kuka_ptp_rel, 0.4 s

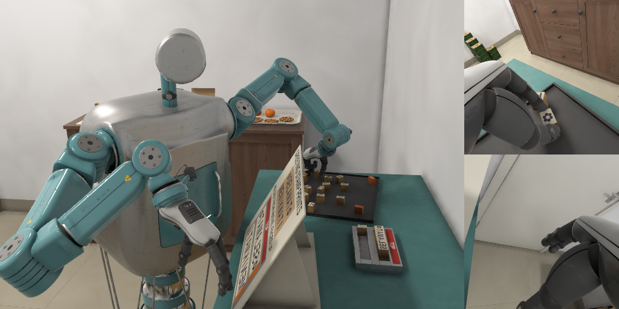R joints 66 51 -35 132 55 -107 55, 468 -239 176, 0 0 -100, 100 0 0, 96, tips 15 -12 123, 21 106 124, 4 106 125. L joints 51 115 -81 115 82 -91 -157, 111 624 34, -8 40 -91, 98 18 0, 8, tips 15 -31 124, 15 -65 125, 7 -44 69. Torso joints 260. Base. Camera 1032 -710 650, -68 66 -32, 71 71 -3

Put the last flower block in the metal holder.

L: PTP_REL {A1 0.39, A2 2.60, A3 2.56, A4 1.37, A5 1.47, A6 -2.30, A7 -1.54}
L: GRIP(0.0)
L: SET_middle({middle_x 0.1, middle_y -0.1, middle_z -2.8})
